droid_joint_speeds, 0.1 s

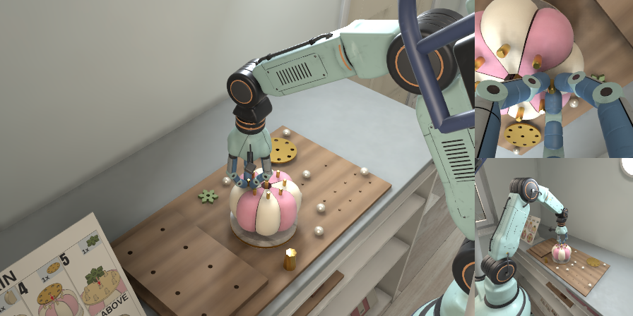R joints -7 18 99 -1 54 -4, 473 55 151, 0 0 -100, 98 21 0, 7, tips 0 -13 146, 9 4 147, -11 6 146. Torso joints 269. Base. Camera -87 742 970, 50 -58 -65, -75 -67 2

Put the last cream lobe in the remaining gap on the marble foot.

[0.00, -0.09, -0.11, 0.00, 0.21, 0.00, 0.70, 0.000, -0.130, 0.006, 0.108, 0.064, 0.007, -0.119, 0.075, 0.008, 0.000, 0.000, 0.000, 0.00]
